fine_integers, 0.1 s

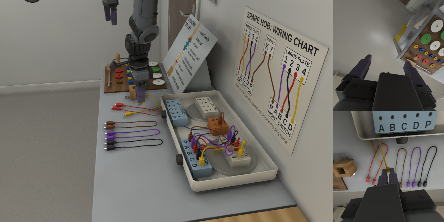R 89 -398 89, 1 1 -100, -19 -98 -1, 11. L 214 238 215, 0 0 -100, 0 -100 0, 94. Base. Camera -260 -1206 589, 42 73 -54, 87 -49 1
8922,-39813,8863,-31216,2947,-77,1071,21444,23821,21507,31402,0,-1,9400,0,0,0

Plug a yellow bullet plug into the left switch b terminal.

10743,-40572,9536,-31241,3492,-3364,0,21445,23849,21514,31416,-6,1,9400,-7,-14,-1
